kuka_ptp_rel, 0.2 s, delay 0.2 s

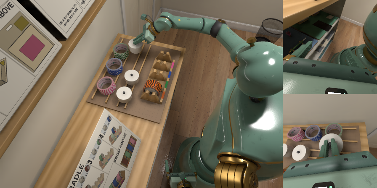R joints 64 60 -47 97 -132 66 -5, 638 -346 1008, 71 23 -67, 30 -95 -1, 10. L joints -35 65 -23 132 112 -12 88, 218 160 796, 35 -81 -47, -93 -37 -4, 110. Torso joints 294. Camera 306 414 1823, 19 -47 -86, -94 -35 -1

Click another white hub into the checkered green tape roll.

R: PTP_REL {A1 0.16, A2 -0.10, A3 -0.03, A4 -0.31, A5 -0.11, A6 0.25, A7 0.12}
R: GRIP(0.0)
